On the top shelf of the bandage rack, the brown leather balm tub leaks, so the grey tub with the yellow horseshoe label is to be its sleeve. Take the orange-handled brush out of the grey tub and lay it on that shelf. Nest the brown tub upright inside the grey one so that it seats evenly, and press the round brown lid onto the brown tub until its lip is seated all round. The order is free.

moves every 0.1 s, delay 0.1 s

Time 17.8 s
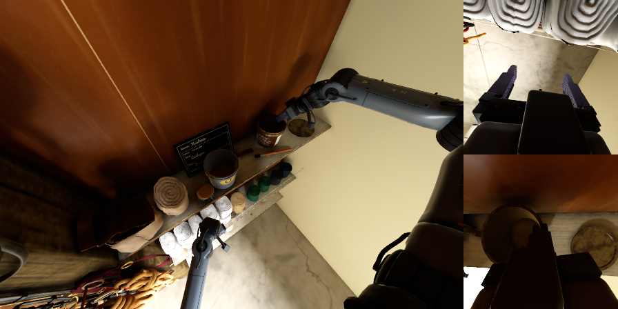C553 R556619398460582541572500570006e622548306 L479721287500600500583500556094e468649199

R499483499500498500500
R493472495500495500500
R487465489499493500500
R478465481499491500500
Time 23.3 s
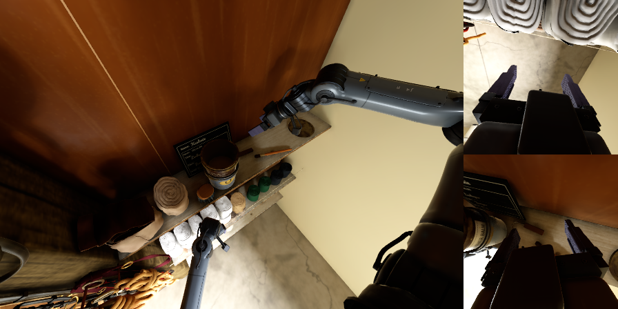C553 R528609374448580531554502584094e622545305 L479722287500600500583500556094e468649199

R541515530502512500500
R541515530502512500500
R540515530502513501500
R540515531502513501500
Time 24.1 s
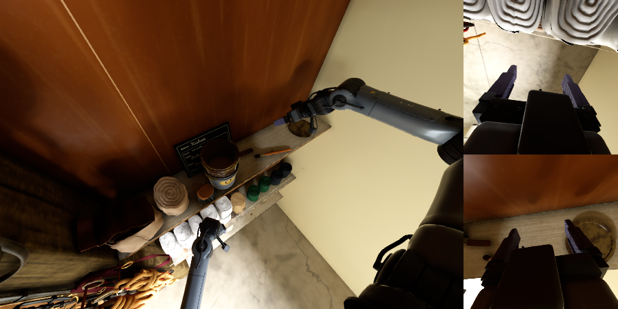C553 R565622402463577552582500558094e629557302 L479722287500600500583500556094e468649199

R541514530502513500500e495502505
R538514528502512500500
R535513525501511501500
R526509519501508501500
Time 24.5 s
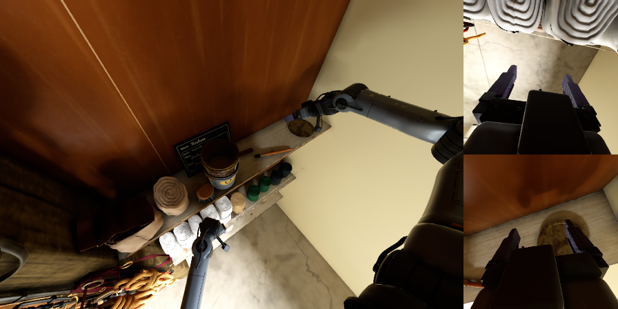C553 R583629415473575560591500542094e626557304 L479721287500600500583500556094e468649199

R516505512501505500500
R508503506
R503501502501501500500
R501500501
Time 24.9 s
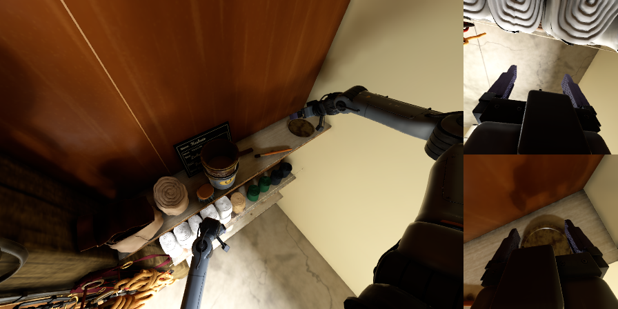C553 R591632421477575563594500534094e623557307 L479721287500600500583500556094e468649199

hold
hold
hold
R498505505
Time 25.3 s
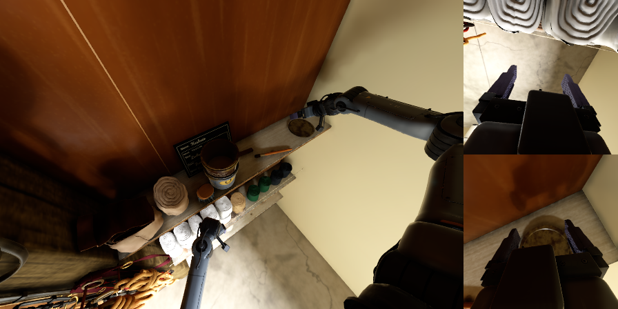C553 R591632421478574563594500533094e624557307 L479721287500600500583500556094e468649199

R496511511
R495515513
R496516512
R498516507e485501511
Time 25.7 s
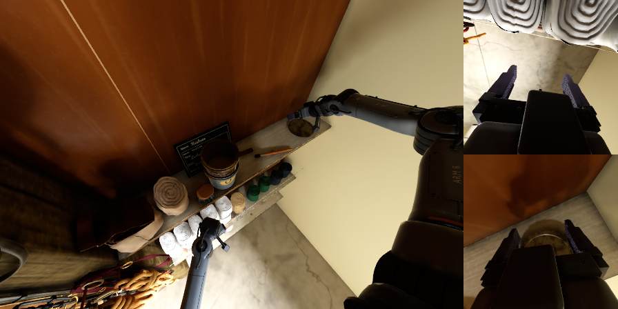C553 R590637426478574563594500533094e618557311 L479721287500600500583500556094e468649199

R500514501
R504508493
R508503488
R509500486
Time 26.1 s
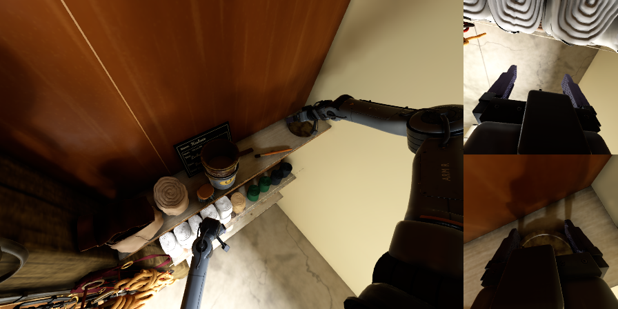C553 R591641425478574564594500533094e616557313 L479721287500600500583500556094e468649199

R509500486
R509501486
R507501488
R504501493
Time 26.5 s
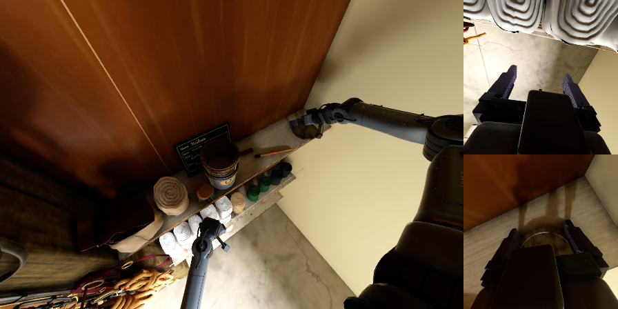C553 R594641419478574564594500533094e623559307 L479721287500600500583500556094e468649199

hold
hold
R500492500501499498500
R501484500504498496460
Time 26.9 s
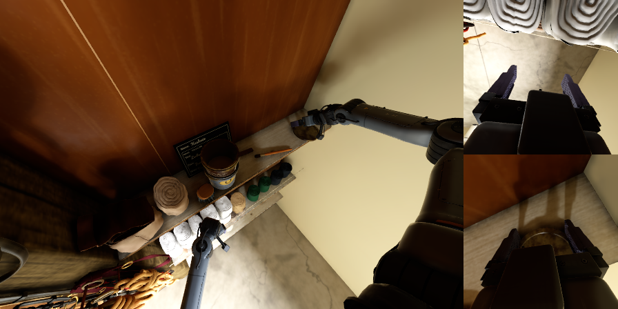C553 R595641418478574564594499534094e625560305 L479721287500600500583500556094e468649199

R504481497507496493460
R506486490509494491460
R504493485510493491460e526559469
R505500482510494490460e519566467
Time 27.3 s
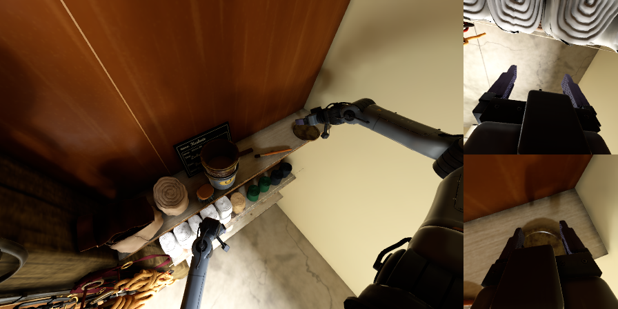C553 R597634415481568570591485539067e633566298 L479721287500600500583500556094e468649199

R509501480510494490500
R511500479511493489500
R511500479512493488500
R511501478512493488500
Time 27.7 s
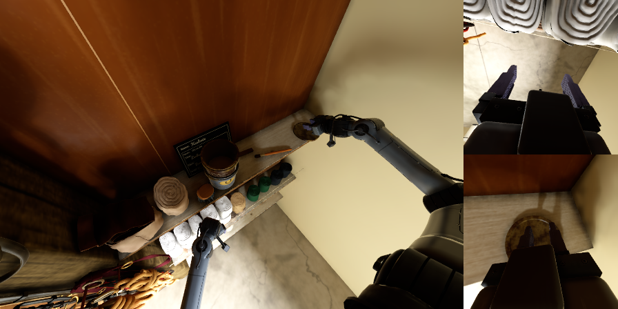C553 R601634406484559579582464544034e640591283 L479722287500600500583500556094e468649199

R511500477512492488500
R510500477512492489500
R509500478512492489500
R510500478513493488500
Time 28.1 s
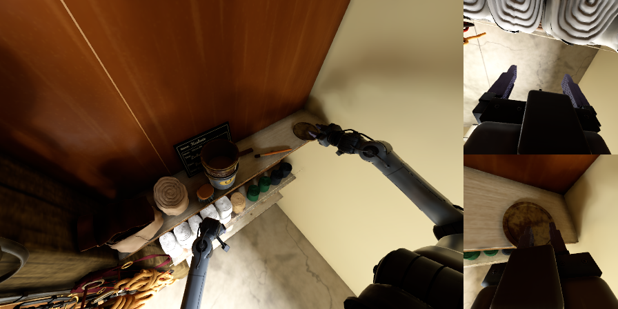C553 R605635396483547587569442544034e644601266 L479722287500600500583500556094e468649199

R510500477513493488500e501513463
R509500477512492488500e495520464
R508501480512492488500e492521468
R505504485512493489500
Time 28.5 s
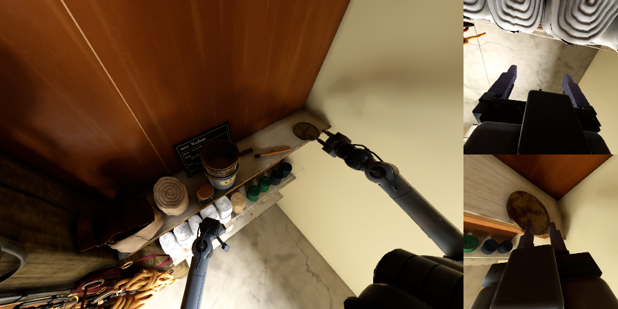C553 R610634386481533592551423538034e644607250 L479722287500600500583500556094e468649199

R503506490512493489500
R501507495512492488500
R500508498512492488500
R499508499512493489500
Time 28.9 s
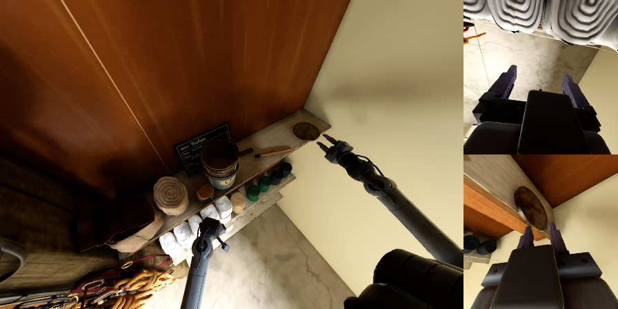C553 R611637382474520595532409527034e642611242 L479721287500600500583500556094e468649199

R499508499512493489500
R499509500512492488500
R499509500512493488500
R498508499511493489500
